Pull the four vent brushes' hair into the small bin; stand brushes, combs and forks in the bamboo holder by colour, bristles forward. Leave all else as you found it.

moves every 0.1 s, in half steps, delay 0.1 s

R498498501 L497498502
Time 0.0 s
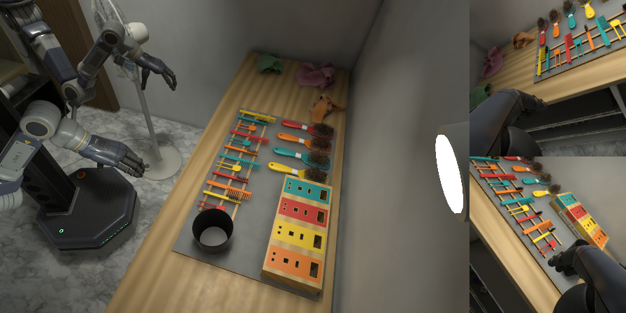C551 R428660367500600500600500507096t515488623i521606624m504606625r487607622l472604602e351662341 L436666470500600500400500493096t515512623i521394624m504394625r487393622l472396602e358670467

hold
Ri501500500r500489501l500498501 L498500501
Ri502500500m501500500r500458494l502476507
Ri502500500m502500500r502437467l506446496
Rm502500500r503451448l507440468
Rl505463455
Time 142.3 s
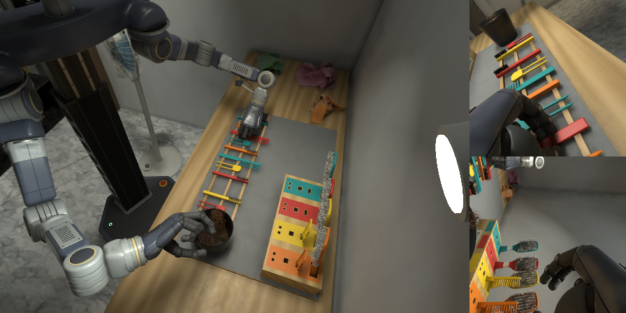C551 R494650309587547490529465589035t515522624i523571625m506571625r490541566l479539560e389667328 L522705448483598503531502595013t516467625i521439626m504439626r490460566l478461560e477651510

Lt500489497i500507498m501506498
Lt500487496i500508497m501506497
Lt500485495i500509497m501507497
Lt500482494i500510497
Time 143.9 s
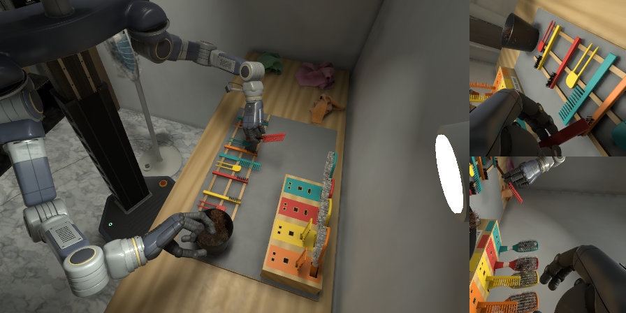C551 R494650309587547490529465589035t515522624i523571625m506571625r490541566l479539560e389667328 L535682418550586489537489592011t515466625i522440626m505440625r490460566l478461560e480652508

L535468409491506449500
L537470405491506449500
L540478399490508452500
L543488392490508452500
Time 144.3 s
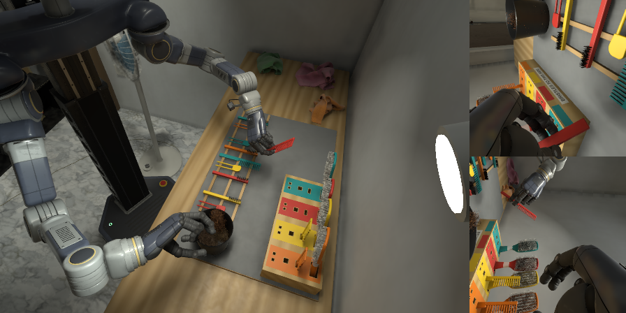C551 R494650309587547490529465589035t515522624i523571625m506571625r490541566l479539560e389667328 L545674397578560481536482591011t515466625i522440626m505440625r490460566l478461560e488655498

L543496389491506453500
L543500389493504455500
L543504389491506456500
L543506389492506458500
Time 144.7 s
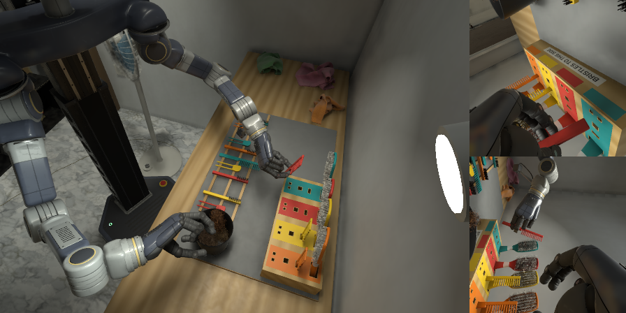C551 R494650309587547490529465589035t515522624i523571625m506571625r490541566l479539560e389667328 L556672371592529474533476591011t515466625i522440626m505440625r490460566l478461560e494663479

L544508394495506458500
L542514402494506461500
L533530436494504473500
L523542473498502485500
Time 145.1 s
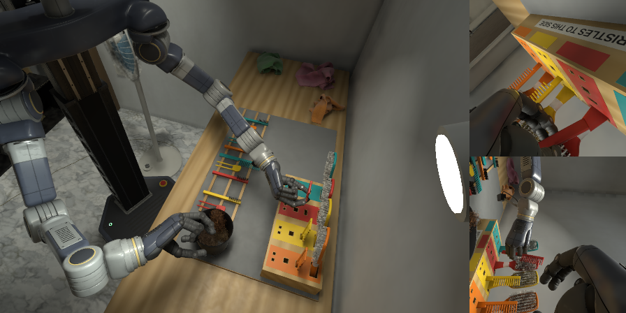C551 R494650308587547490529465589035t515522624i523571625m506571625r490541566l479539560e388667328 L566674351595503470529471591011t515466625i522440626m505440625r490460566l478461560e493668460

L512530497500500493500
hold
L499500503
hold
